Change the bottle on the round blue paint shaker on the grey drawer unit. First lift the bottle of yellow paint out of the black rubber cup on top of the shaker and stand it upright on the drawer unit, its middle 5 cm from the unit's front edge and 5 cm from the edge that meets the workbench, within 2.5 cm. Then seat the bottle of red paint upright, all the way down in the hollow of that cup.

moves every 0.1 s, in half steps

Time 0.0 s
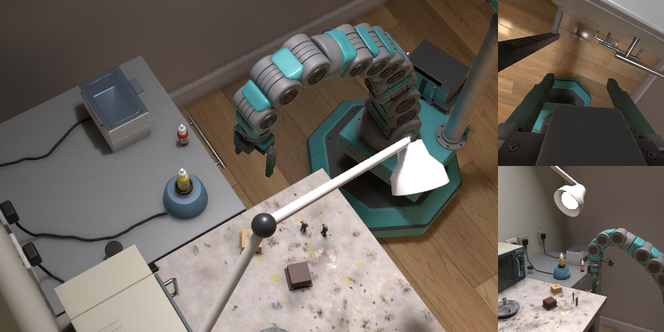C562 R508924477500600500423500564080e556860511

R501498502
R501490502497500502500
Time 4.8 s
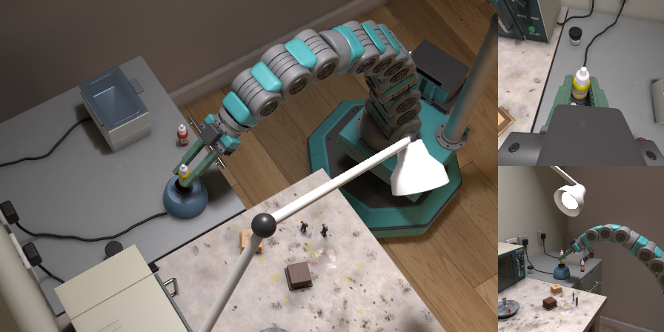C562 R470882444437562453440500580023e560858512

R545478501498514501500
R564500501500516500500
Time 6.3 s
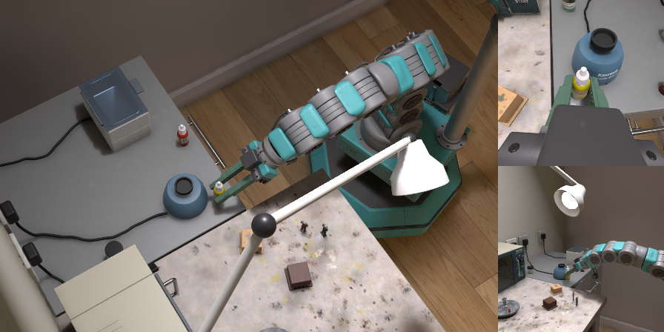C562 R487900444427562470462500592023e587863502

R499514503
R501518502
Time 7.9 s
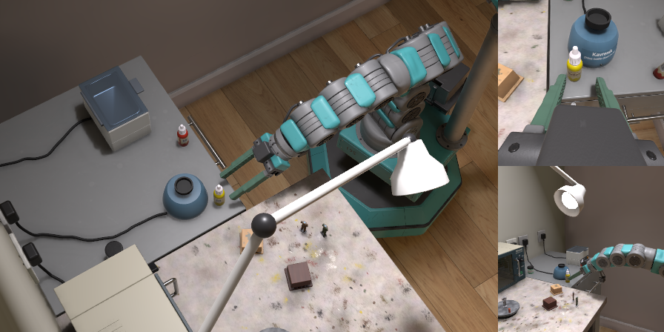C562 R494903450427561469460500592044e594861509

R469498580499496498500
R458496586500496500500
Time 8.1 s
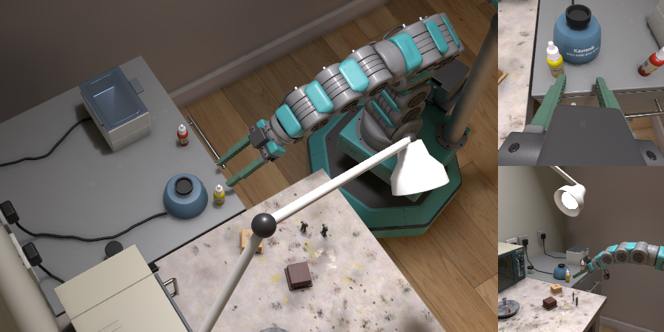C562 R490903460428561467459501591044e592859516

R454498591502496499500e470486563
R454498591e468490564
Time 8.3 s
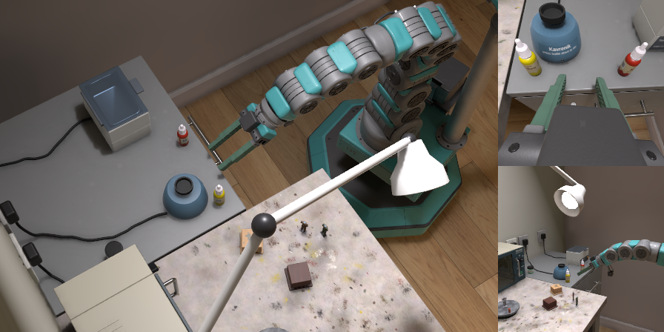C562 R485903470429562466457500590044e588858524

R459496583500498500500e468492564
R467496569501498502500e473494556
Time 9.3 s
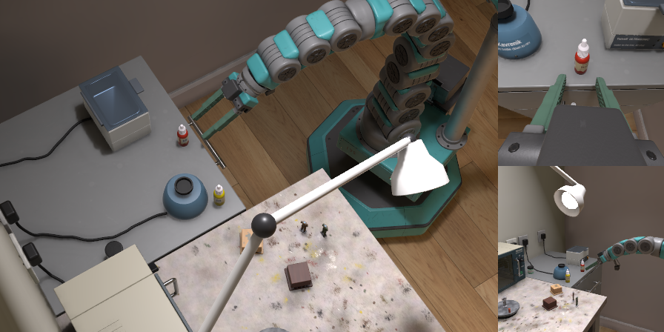C562 R476902486429561465455500589044e581856537

R460510480
R451510476
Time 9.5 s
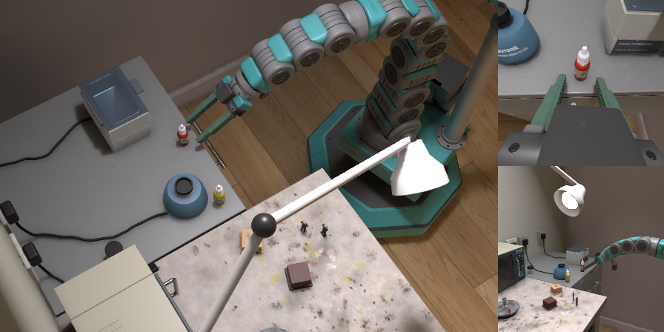C562 R472903484430561465455500589044e577857535

R457510479
R474502488
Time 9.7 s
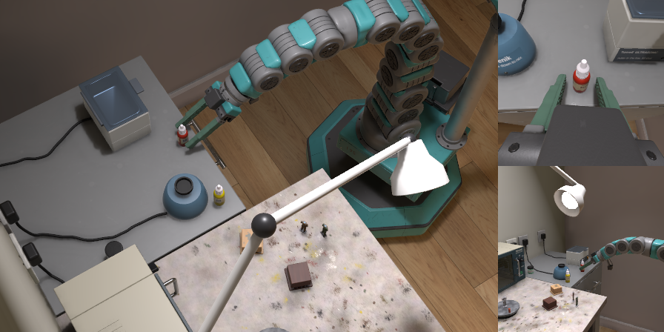C562 R467904481430562465455500589044e571858532

R490498495
R497498499
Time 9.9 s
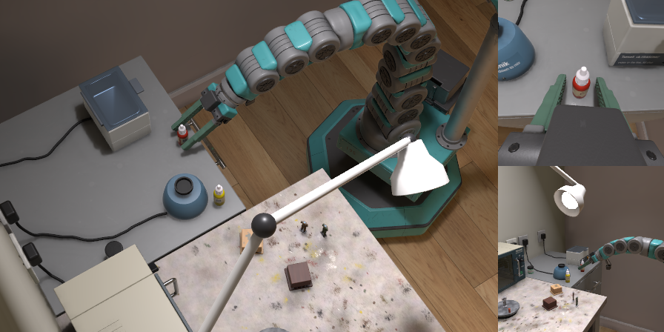C562 R466904481430562465455500589044e570858531

R500498500500500500477
hold
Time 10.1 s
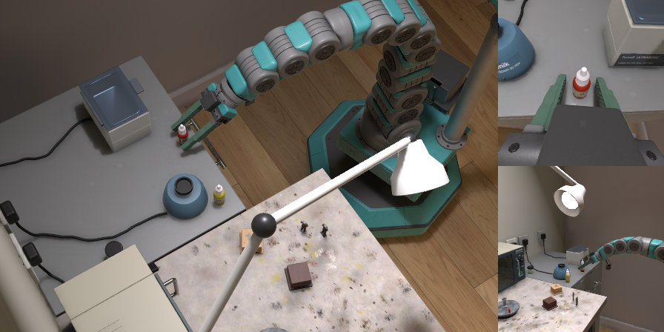C562 R466904480430562465455500589044e570858531

hold
hold
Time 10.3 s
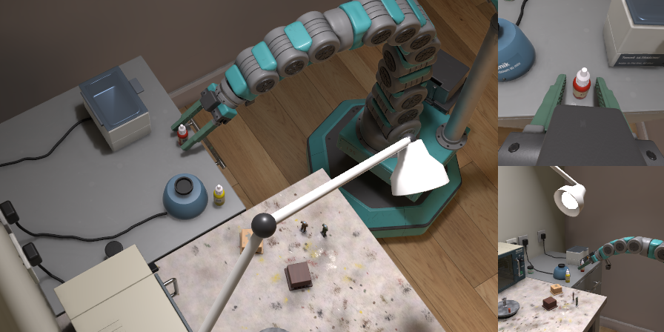C562 R466904480430562465455500589044e570858531

hold
hold
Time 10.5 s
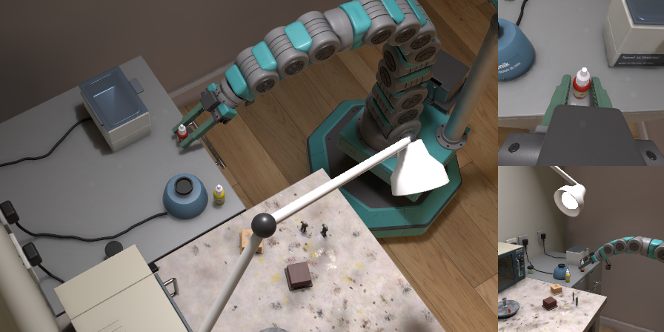C562 R466904480430562465455500589026e570858531

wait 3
R501500502500500500497
hold
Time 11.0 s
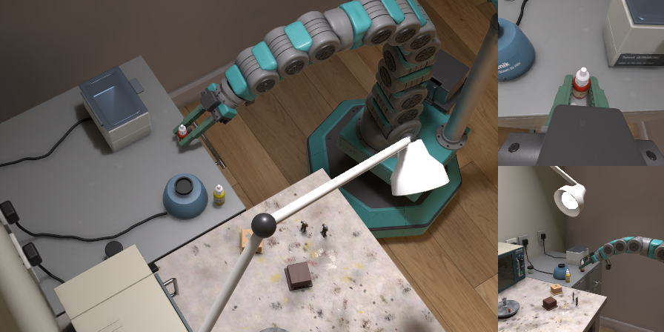C562 R466904480430562465455500589024e570858531

hold
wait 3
R500486500500498500500
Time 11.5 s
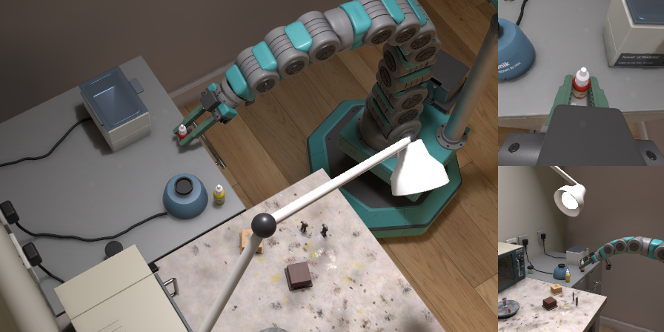C562 R466904480430562465455500589023e570858531

R500470496
R502448480498494501500
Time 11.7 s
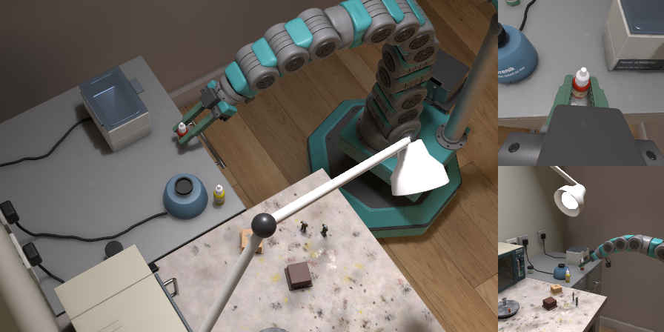C562 R466900479430562464454500589023e570857531

R504430465498490501500
R505418450500488500500
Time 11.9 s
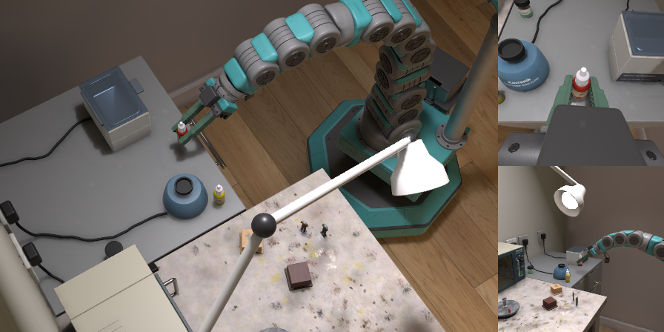C562 R466892475432562461450500587023e568856531

R507420438500488500500
R509442418498488501500
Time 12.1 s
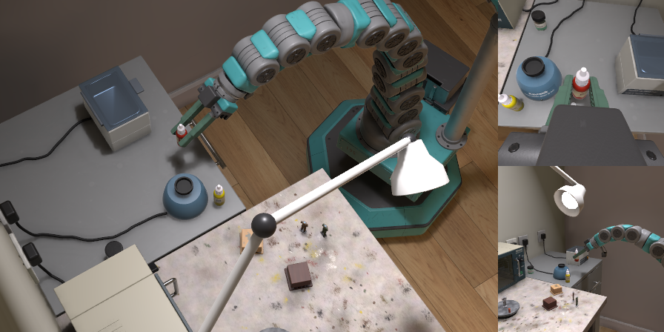C562 R467884467434562458446500584023e565855527

R509466403498488501500
R509484403498488501500
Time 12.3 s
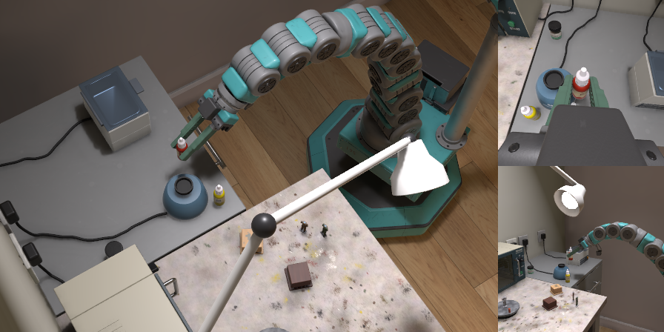C562 R468881456436562455443500582023e562855521

R507496411498488501500
R508502439498492501500
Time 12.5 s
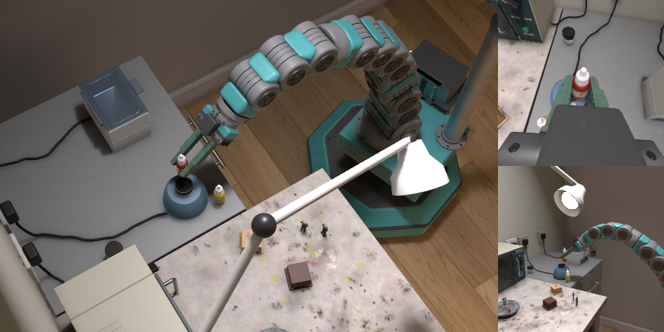C562 R469881447438562453440500580023e559857515

R504504465498494501500
R502502487
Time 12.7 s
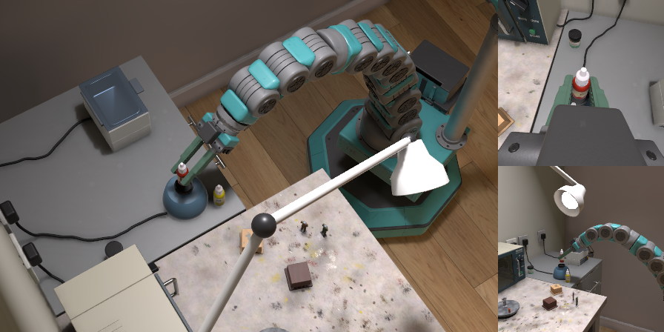C562 R469882444438562451438500579023e558858513

R501500497
R501498502
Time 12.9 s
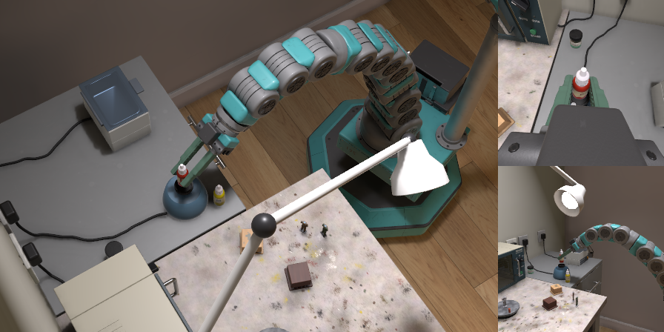C562 R469882443438562451438500579023e558858513

hold
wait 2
R499506503
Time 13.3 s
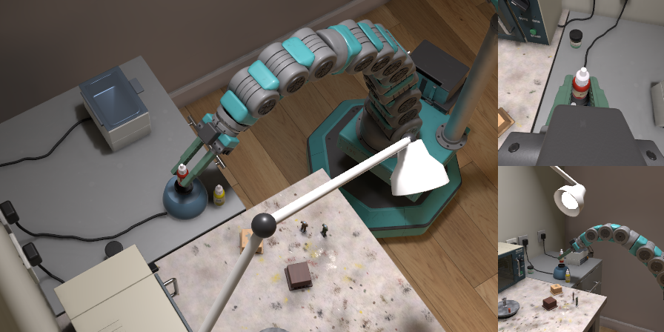C562 R469882444438562451438500578023e558858513

R499512503
R499514503
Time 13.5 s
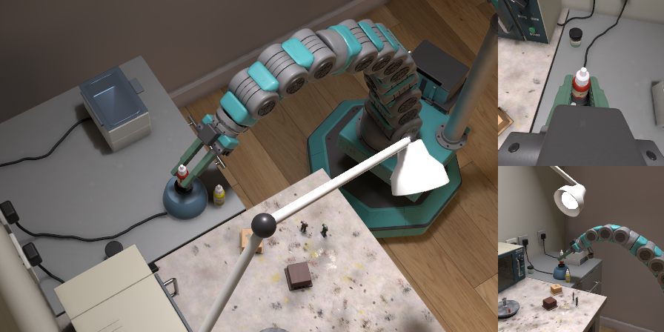C562 R469883444438562451438500578023e559858513

R499516503
R499516503
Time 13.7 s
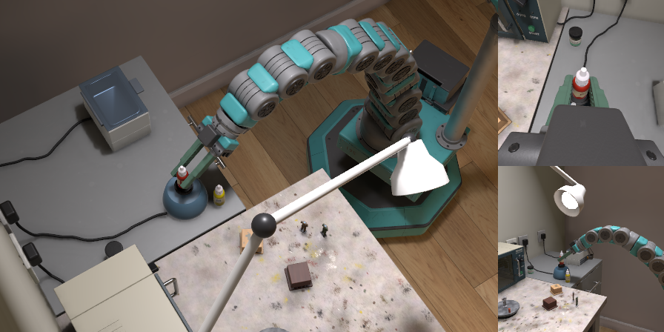C562 R469885444438561451438500578023e559859513

R501514502502500499521
hold
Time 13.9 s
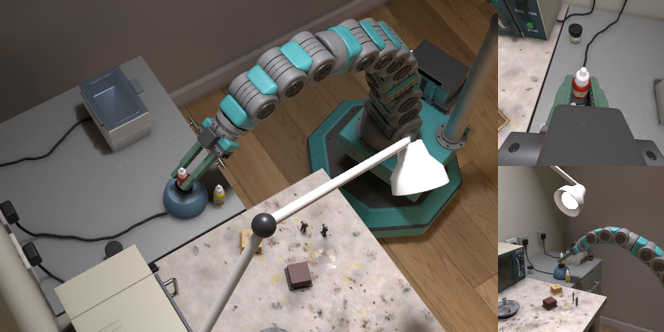C562 R469887444438562451438500578023e559859513

hold
hold
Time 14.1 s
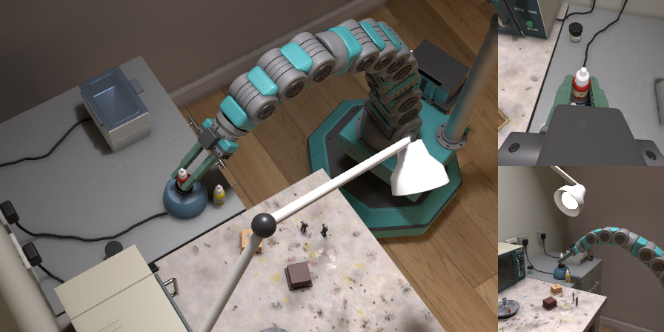C562 R469887444438562451438500578023e559859513

hold
hold
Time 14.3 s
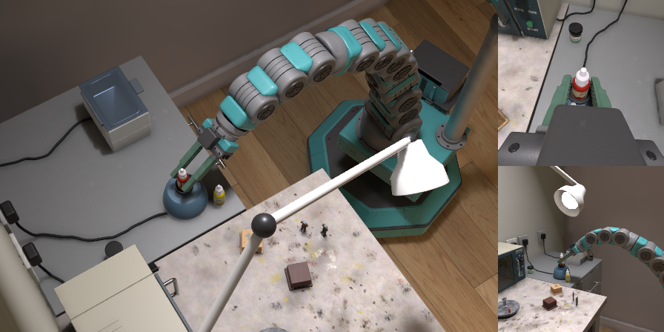C562 R469887444438562451438500578033e559859513

hold
hold
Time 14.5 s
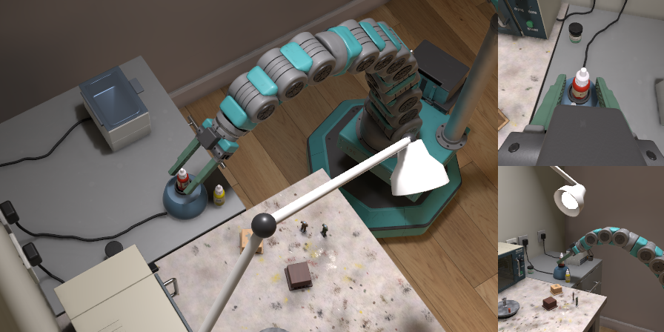C562 R469887444438562451438500578044e559859513

hold
hold
R510496508
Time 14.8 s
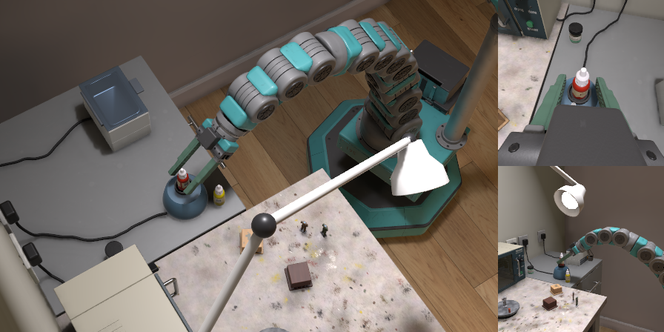C562 R469887444438562451438500578044e559859513

R520492518
R539482533
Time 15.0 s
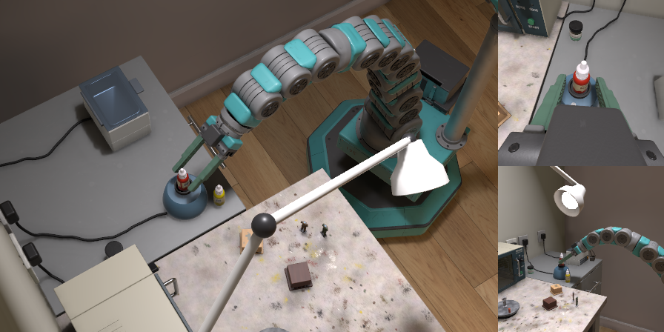C562 R472886446438562451438500578044e562858515

R554472542
R560468548
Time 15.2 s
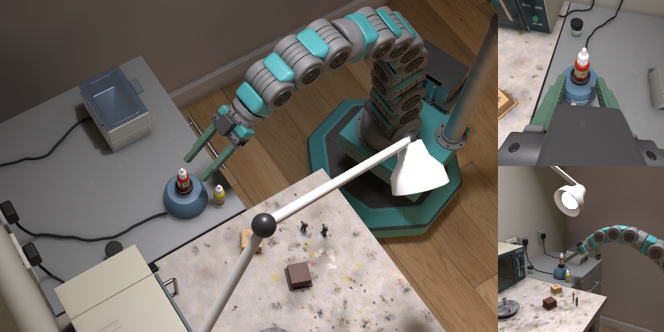C562 R478883451438562451438500578044e568855519

R556468546
R542472535500500500500
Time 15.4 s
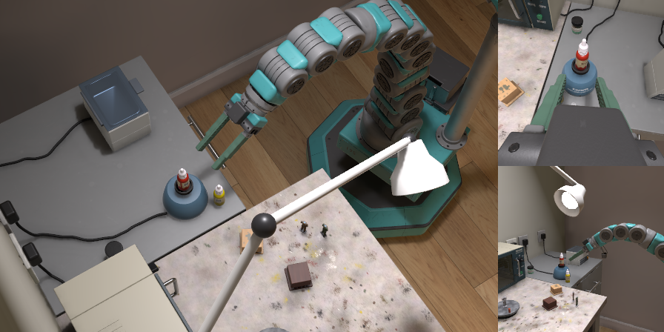C562 R484879456438561451438500578044e574853524

R525484522
R512494512
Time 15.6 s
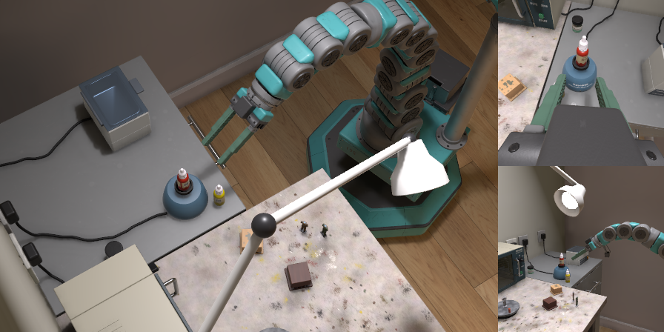C562 R486878457438561451438500578044e577852526

hold
hold
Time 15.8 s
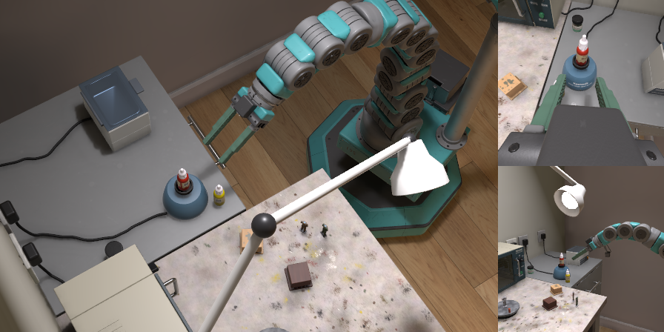C562 R486878458438561451438500578044e577852526

hold
hold
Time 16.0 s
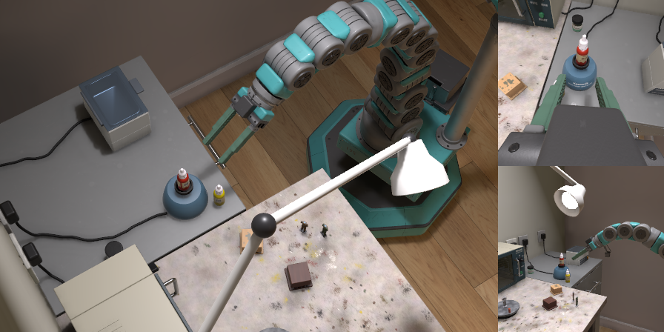C562 R486878458438562451438500578044e577852526

hold
hold
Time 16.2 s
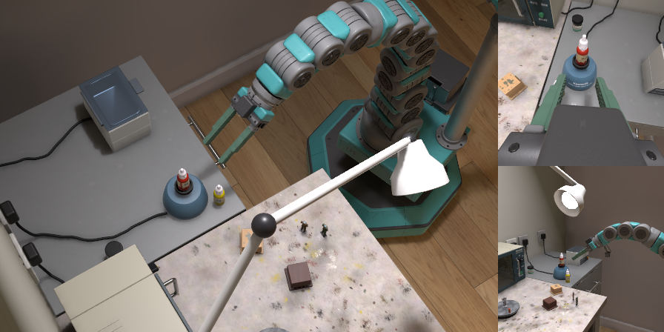C562 R486878458438562451438500578044e577852526

hold
hold
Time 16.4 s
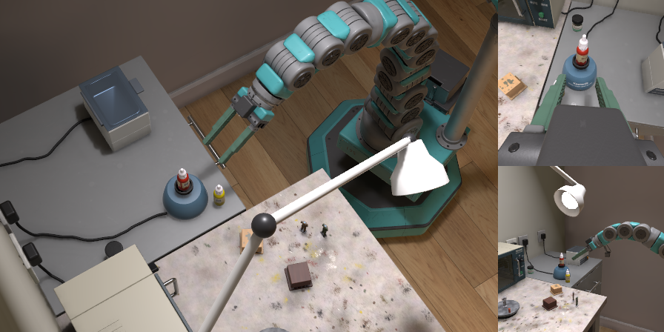C562 R486878458438562451438500578044e577852526

hold
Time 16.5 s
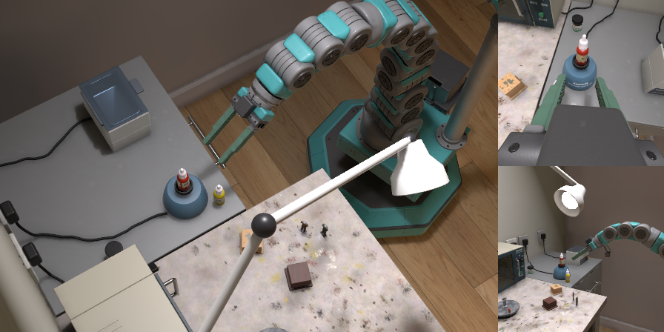C562 R486878458438562451438500578044e577852526

hold
hold
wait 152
done
